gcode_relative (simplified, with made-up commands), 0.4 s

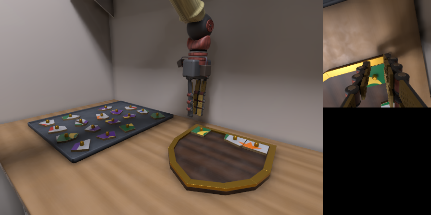R 707 -344 79, 0 -1 -100, 88 -48 0, 24. Base. Camera 127 -460 265, 88 37 -29, 39 -92 1

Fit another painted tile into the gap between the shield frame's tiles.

G91 G1 X34.5 Y96.8 Z-1.8 A0.0 B0.6 C5.0 S23.7
